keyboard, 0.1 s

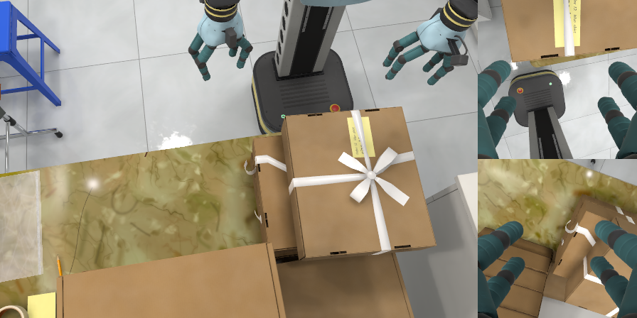R -36 743 478, -5 98 -18, 89 13 44, 59, tips 19 -36 131, 19 39 131, -19 39 131, -19 -39 131. L 372 747 465, -21 96 -19, -98 -22 0, 83, tips 19 51 133, 19 -48 133, -19 -48 133, -19 48 133. Camera 1185, 1 94 33, 100 -1 0

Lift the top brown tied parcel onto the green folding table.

R> d4 f3 s8 k2 q3 j1 x10 thumb 0 4 0 index 0 3 0 middle 0 3 0 ring 0 -3 0 L> d6 f1 s2 k2 e1 j2 z15
